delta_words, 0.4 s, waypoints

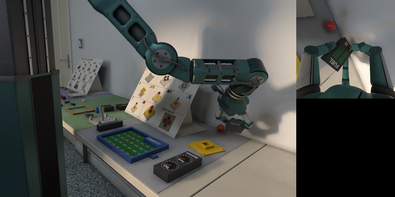R 344 234 730, 45 70 55, 89 -36 -28, 52, tips 0 -37 153, 23 13 150, -34 20 153. Base. Camera 1122, 1 22 98, 100 -3 0

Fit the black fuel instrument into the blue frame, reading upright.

R left 13 up 32 near 45 tipnear 8 ccw 12 tipright 22 close 15t500511497i500500500m513493496 B500500500
